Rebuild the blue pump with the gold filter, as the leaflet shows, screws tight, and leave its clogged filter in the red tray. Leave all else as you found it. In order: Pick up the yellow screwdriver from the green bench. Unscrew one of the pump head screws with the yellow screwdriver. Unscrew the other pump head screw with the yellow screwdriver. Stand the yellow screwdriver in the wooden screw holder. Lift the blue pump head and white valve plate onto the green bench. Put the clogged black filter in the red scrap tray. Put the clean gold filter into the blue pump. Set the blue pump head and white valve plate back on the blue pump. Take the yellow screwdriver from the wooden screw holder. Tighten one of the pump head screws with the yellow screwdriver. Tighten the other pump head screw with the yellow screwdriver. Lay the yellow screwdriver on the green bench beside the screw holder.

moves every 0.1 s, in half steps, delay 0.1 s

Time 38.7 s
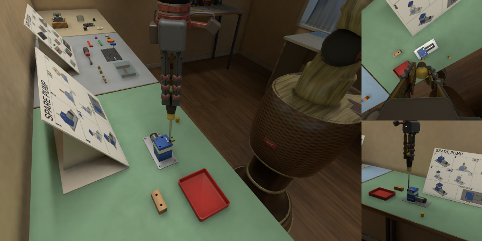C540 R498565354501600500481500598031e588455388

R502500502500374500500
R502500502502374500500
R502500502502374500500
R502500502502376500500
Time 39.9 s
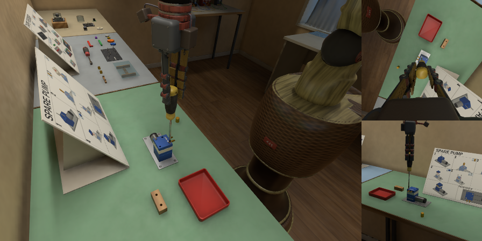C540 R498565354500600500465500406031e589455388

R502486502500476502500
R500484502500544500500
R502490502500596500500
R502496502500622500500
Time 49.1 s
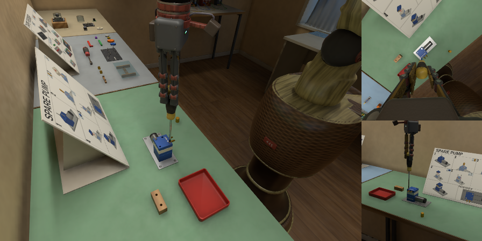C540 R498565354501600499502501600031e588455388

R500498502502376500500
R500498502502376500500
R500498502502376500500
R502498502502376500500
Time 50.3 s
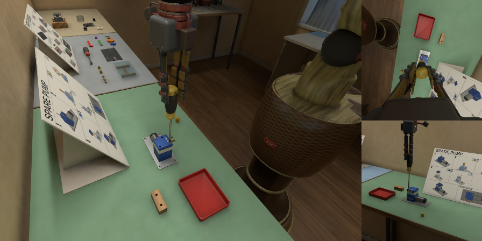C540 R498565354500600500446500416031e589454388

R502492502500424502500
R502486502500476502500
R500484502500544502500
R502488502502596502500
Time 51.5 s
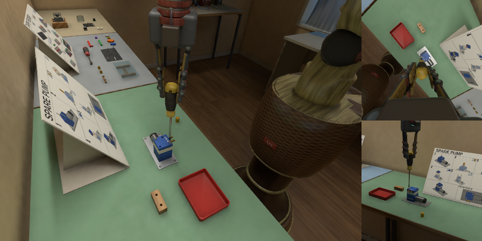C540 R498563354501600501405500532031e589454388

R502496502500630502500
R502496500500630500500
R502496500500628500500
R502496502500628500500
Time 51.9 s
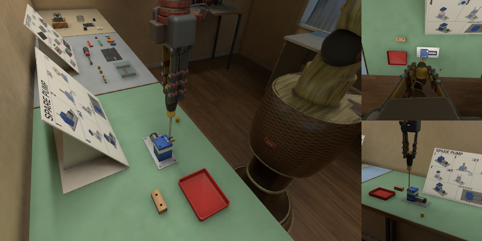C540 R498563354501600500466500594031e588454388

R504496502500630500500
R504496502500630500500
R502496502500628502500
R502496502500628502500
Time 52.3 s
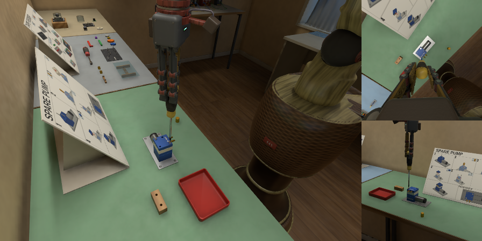C540 R498563354501600500552500585031e589454389

R502496502500630502500
R502498500500626500500
R502498500500608500500
R502498500500584500500
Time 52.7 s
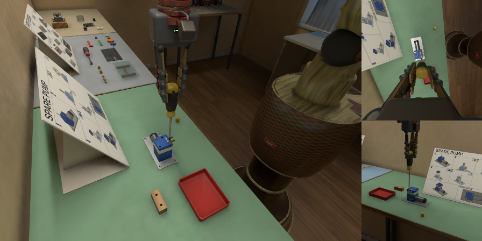C540 R498563354500600499599500514031e589454389

R502502502500548502500
R504508502500520502500
R504508502
hold
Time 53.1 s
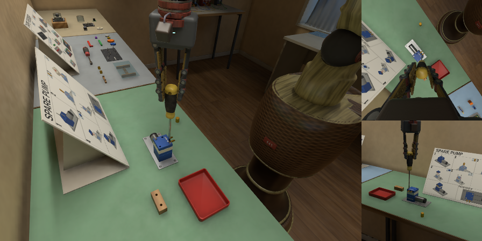C540 R498565354500600499599500484031e589454389

hold
R500498502500452500500
R502498502500404500500
R502498502500378500500
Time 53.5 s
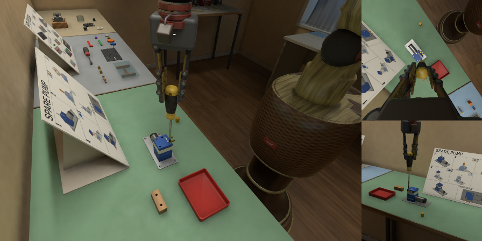C540 R498565354500600499600500505031e589454389

R502498502500376500500
R502498502500376500500
R502498502500376500500
R502498502500376500500
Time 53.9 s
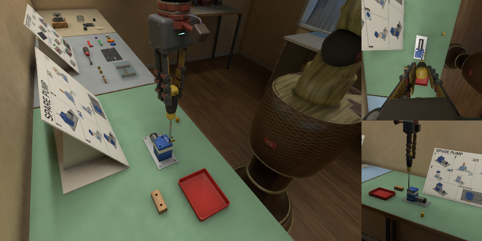C540 R498565354501600499562500579031e588454389

R502498502500376500500
R502498502502376500500
R502498502502376500500
R502498502502376500500
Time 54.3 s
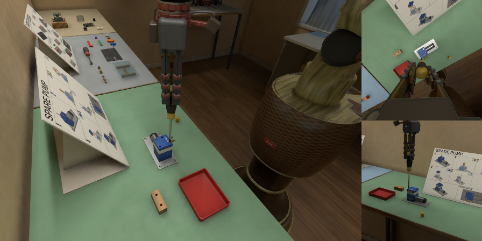C540 R498565354501600500481500598031e588454388

R500498502502376500500
R500498502502374500500
R502498502502374500500
R502498502502376500500
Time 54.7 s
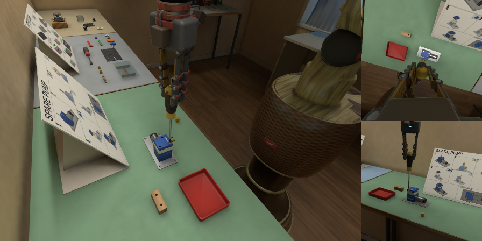C540 R498565354501600500413501549031e588454388

R502498502502376500500
R502498502502376500500
R502498502502376502500
R502498502502376502500
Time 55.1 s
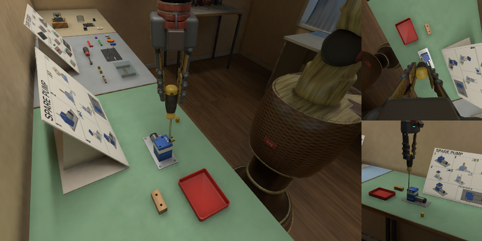C540 R498565354500600501406500465031e589454388

R502498502502376502500
R500498502502376500500
R500496504500384500500
R500490504500424502500
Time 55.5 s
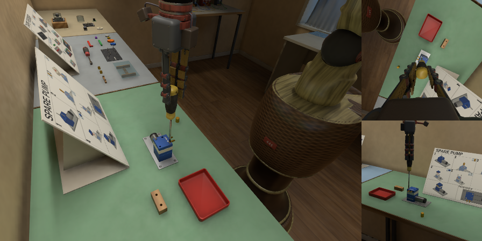C540 R498565354500600500465500406031e589454388

R502484502500476502500
R502484502502544502500
R502490500502596502500
R502496500500622502500
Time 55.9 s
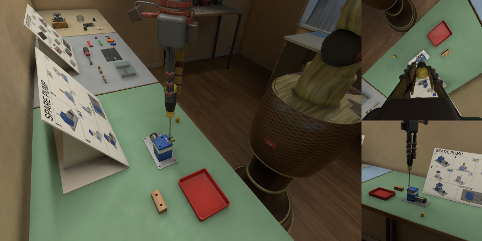C540 R498563354499600501467500406031e590453388

R502496500500628500500
R502496502500628500500
R502496504500630500500
R502498502500630502500
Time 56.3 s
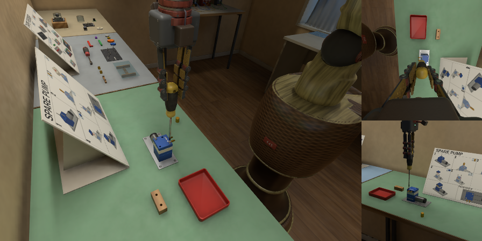C540 R498563354500600502406500466031e589454388

R502496502500630500500
R502496502500628500500
R500496502500628500500
R502496502500628502500
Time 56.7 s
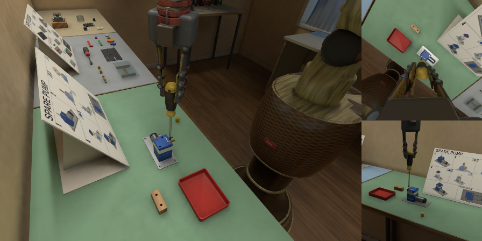C540 R498563354501600501415500552031e588454388

R502496502500630502500
R504496502500630502500
R504496502500628500500
R502496502498628500500
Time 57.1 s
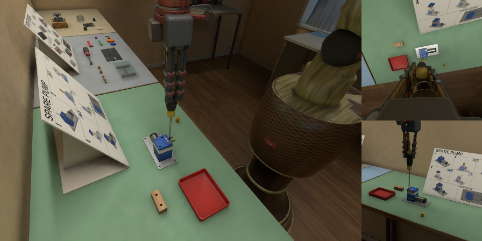C540 R498563354501600500488500599031e589454388

R502496502498630500500
R502498502500630500500
R502496502500628500500
R502496500500628502500
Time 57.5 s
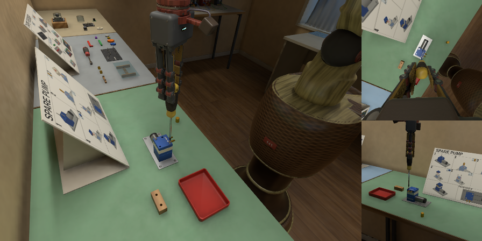C540 R498563354501600499570500572031e589454389

R502496500500626502500
R504496500500608500500
R502498502500584500500
R502504502500550500500
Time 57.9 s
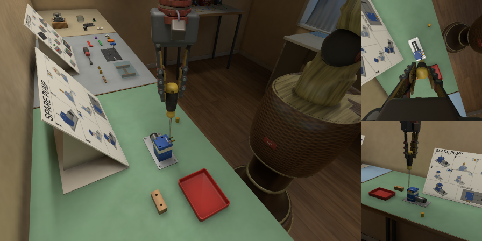C540 R498563354500600498600500499031e589453389

R502510502
Re490518494
hold
hold
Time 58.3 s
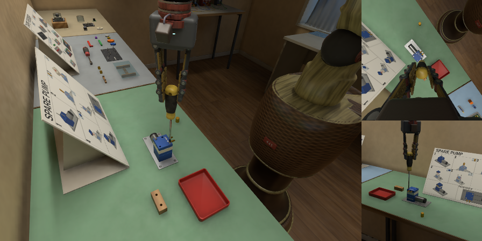C540 R498564354500600499599500484031e589454389

hold
R502498502500452500500
R502498502500404500500
R502500502500378500500
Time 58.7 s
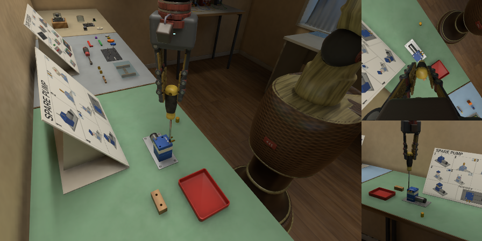C540 R498564354500600499600500505031e589455389

R502500502500378500500
R502500502500376500500
R502500502500376500500
R502500502500376500500
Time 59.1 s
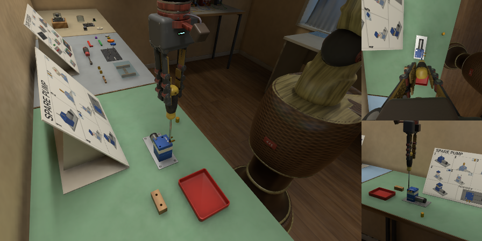C540 R498564354501600499562500579031e589455389

R502500502500376500500
R502500502502376500500
R502500502502376500500
R502500502502376500500
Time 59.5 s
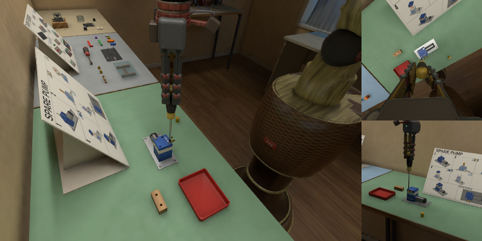C540 R498564354501600499481501598031e588455388

R502500502502376500500
R502500502502376500500
R502500502502376500500
R502500502502374500500
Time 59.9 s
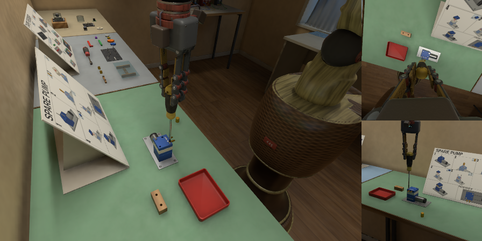C540 R498564354501600500413501549031e589455388

R502500502502374500500
R502500502502376500500
R502500502502376500500
R502500502502376500500
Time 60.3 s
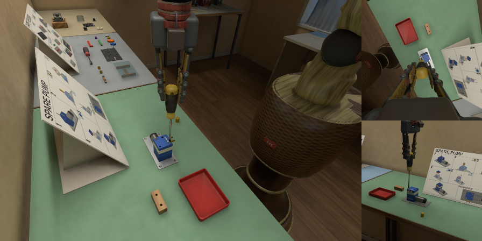C540 R498564354500600500406500465031e589455388

R502500502502376502500
R502500502502376502500
R502500502502384502500
R502500502502424500500
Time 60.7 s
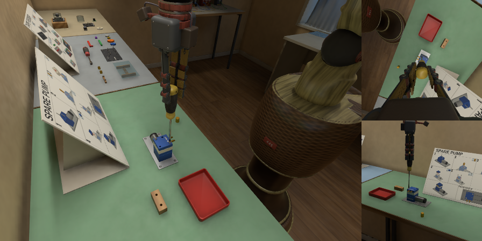C540 R498564354499600500465500406031e589454388

R502500502502468500500
hold
R502500502500500502500
hold
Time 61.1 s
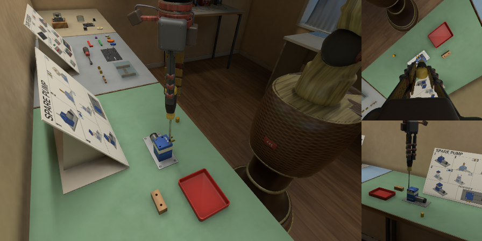C540 R498564354499600500488500401031e589454388

hold
hold
R502492502
R502484502500508502500
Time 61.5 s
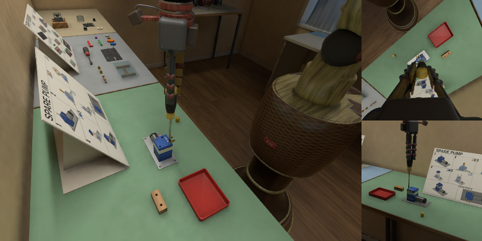C540 R498564354499600500488500401031e589454388

R502482502500546502500
R500488502502590500500
R502496500500614500500
R500498500500618500500
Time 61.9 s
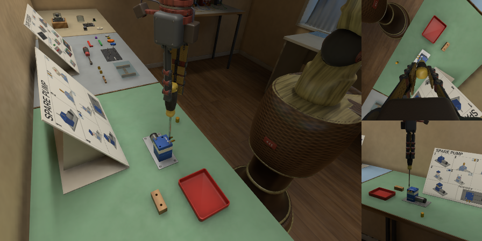C540 R498563354499600501442500419031e590454388

R496496502500618500500
R492494506500618500500
R488496508500618500500
R486498508500620500500
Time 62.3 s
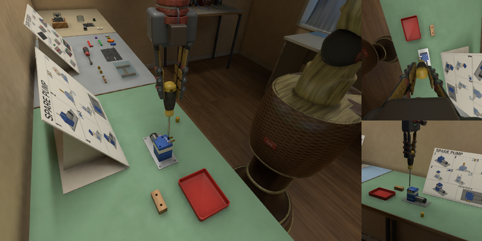C540 R496562355500600501401500487031e588455388

R484498508500620500500
R480496508500618502500
R480496510500618502500
R480496510500620500500
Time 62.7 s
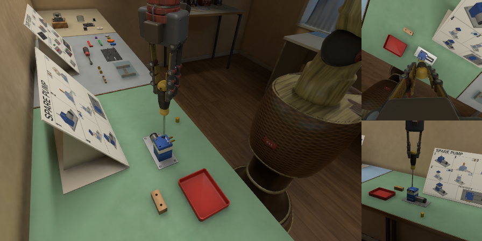C540 R492563356501600501424500564031e585456388

R482496508500620500500
R482496508500618500500
R486498506500618502500
R488496506500618502500
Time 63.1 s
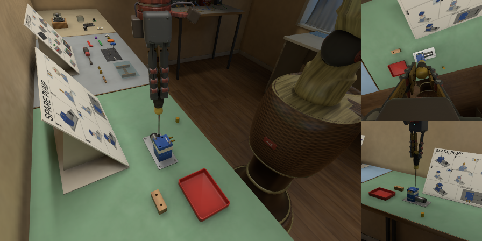C540 R488563357502600500496500600031e581458388

R492496504500620502500
R496496504500620500500
R500500502500618500500
R502504502500610500500
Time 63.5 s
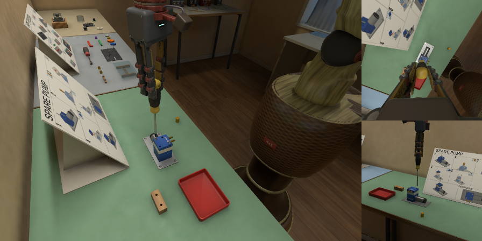C540 R487563358501600499571500571031e581458389

R504504502500572500500
R502500500500530500500
R502496500500506500500
hold
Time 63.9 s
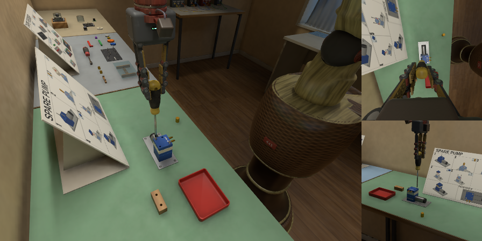C540 R487564358501600499590500544031e580458389

hold
R504506502
R504512500
R504512500
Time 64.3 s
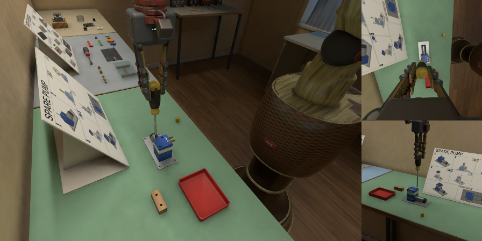C540 R487565358501600499590500544031e580459389

hold
hold
R502500502498456500500
R502500502498410500500
